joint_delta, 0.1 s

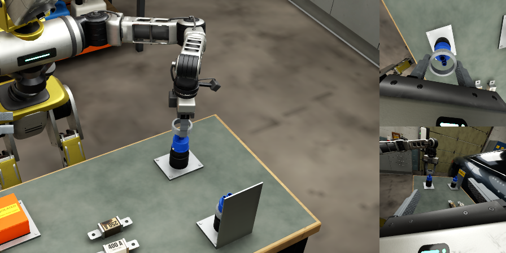R joints 32 40 13 118 -68 76 -49, 403 -189 304, 33 94 -7, 87 -27 42, 110. L joints 100 53 -83 91 -84 104 101, 470 284 158, 0 0 -100, 88 -47 0, 58. Torso joints 363. Base. Camera 1586 -510 1349, -61 45 -66, 53 84 8

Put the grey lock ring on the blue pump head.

L475510493515486473501490 B500500500
